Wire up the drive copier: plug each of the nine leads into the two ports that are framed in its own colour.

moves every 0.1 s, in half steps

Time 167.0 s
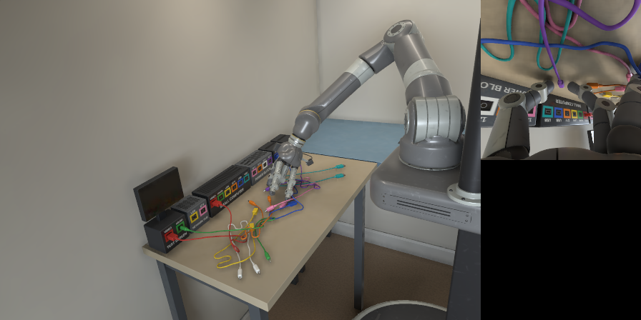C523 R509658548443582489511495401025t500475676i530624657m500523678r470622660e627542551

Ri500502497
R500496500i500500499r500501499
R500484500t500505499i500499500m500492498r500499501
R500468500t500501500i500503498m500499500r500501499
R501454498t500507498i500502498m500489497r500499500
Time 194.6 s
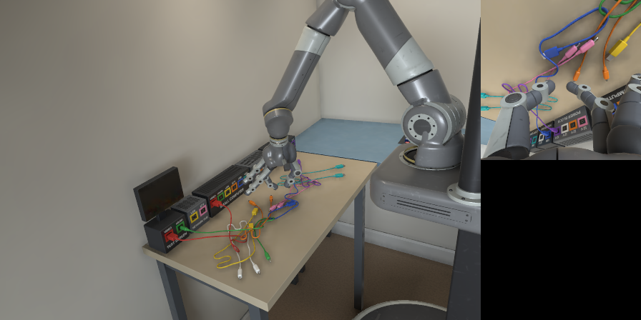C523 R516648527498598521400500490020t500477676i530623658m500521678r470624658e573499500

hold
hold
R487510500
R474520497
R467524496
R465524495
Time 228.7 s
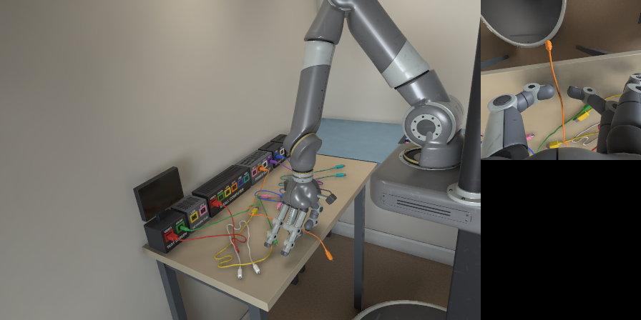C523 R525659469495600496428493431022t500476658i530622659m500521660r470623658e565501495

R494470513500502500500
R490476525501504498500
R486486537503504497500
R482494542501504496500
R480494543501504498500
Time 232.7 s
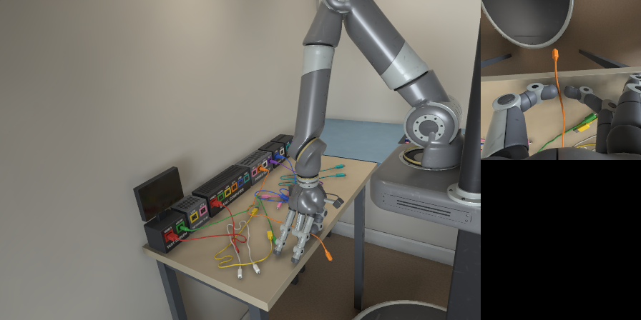C523 R530663467498600498432497427009t500482658i530622660m500514660r470621660e562502492

Rt500504500m500495500
Rt500504499m500495500
Rt500504499m500495500
Rt500504499m500495500
Rt500505500m500495500
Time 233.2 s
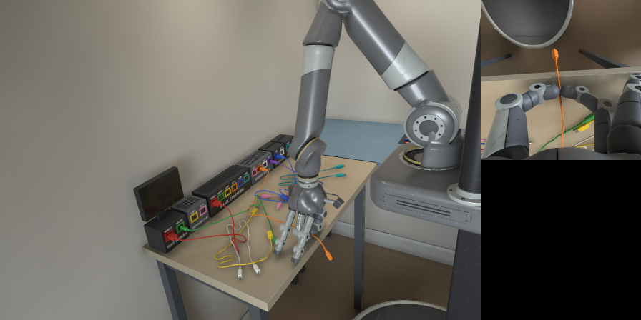C523 R530663467498600498432497427000t500486659i530622660m500509661r470621660e562502492

R500496500m500495500
R500486500t500502498m500496498
R500476500t500506496i500499500m500490494r500500499
R503468500t500510493i500496503m500485490r500496503
R502466501i500493505m500484490r500493505
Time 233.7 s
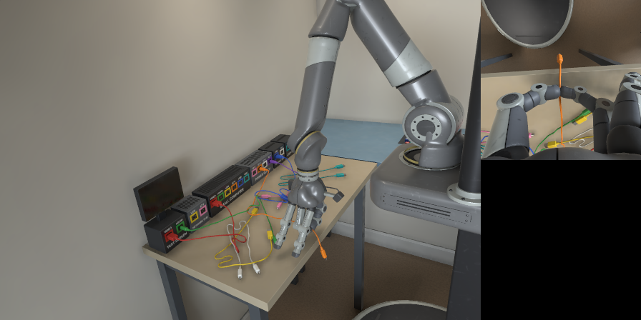C523 R530656467498600498432497427000t500488658i530615665m500506659r470615665e567499493

R500466500t500509494i500494504r500494504
R500466500t500509495i500497502m500486492r500497502
R500466500i500499500r500499500
R500464500e537486505
R500464500
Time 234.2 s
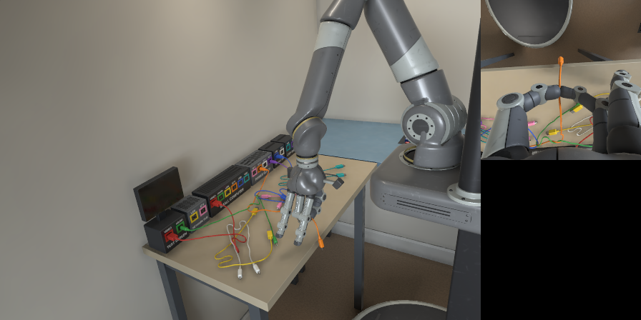C523 R530646467498600498432497427000t500488658i530603673m500506660r470603673e578495493

R502466501500498500500i500504497r500504497
R501470508500494500500
R502474520498492499500
R507486536498484499500
R511498550500478500500
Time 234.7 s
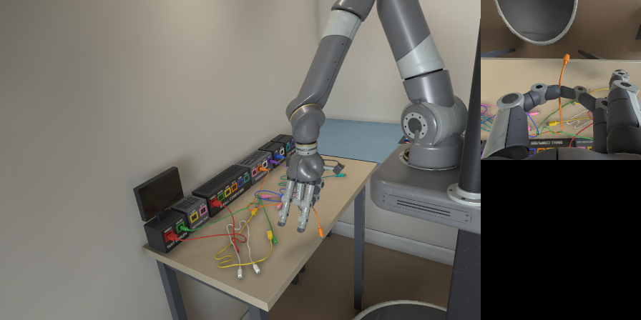C523 R531640473498600497440496420000t500488658i530602674m500506660r470602674e588492493

R512506556500474500500
R512508558500472500500
R511508560500472500500
R511508560502472501500
R512506558503472500500
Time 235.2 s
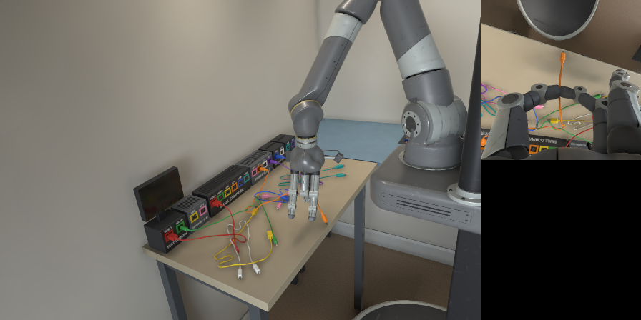C523 R534642490498600496464496407000t500488658i530602674m500506660r470602674e593494503

R512506558501472498500
R512508561500472500500
R512508561500472500500
R512506558503472500500
R512506558503472500500
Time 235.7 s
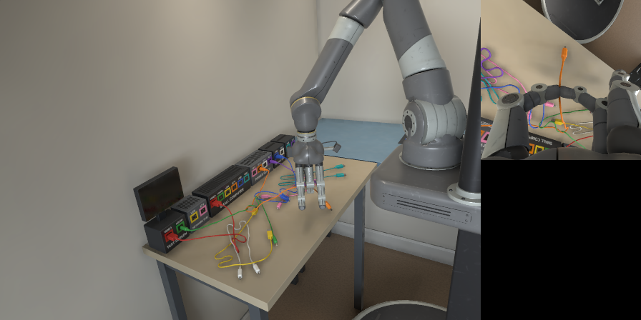C523 R538644506500600496491496400000t500488658i530602674m500506660r470602674e600498513

R511508560500472500500e525520536
R512508558500474500500e525522536
R510510552503476500500e517518529
R507514542503480500500e508516525
R506520525500488500500
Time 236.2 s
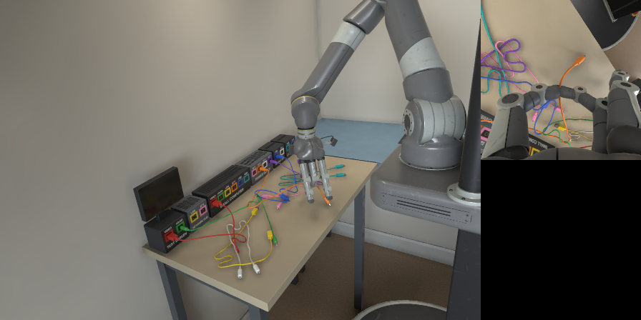C523 R540648520500600496514496401000t500488658i530602674m500506660r470602674e606504523

R502522510
R502522501
R500522500
R500522500
R500522500
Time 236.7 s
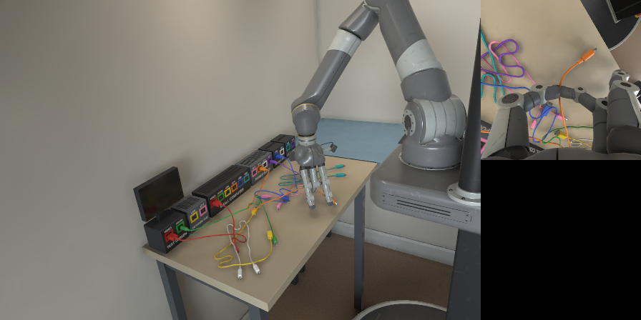C523 R540654521500600496515496401000t500488658i530602674m500506660r470602674e602508527

R500520500
R500520500
R500522500
R501522498
R500520500
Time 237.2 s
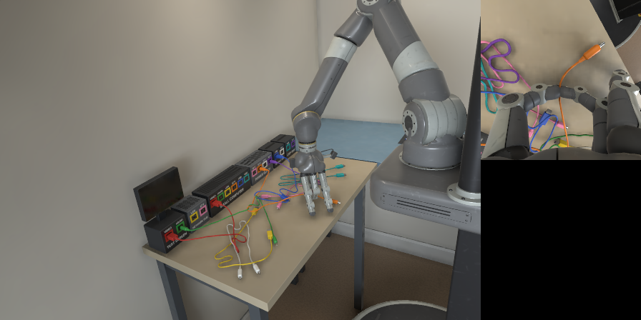C523 R541660521501600496515496401000t500488658i530602674m500506660r470602674e598511530

R500518500
R500510500
R501506498
hold
hold
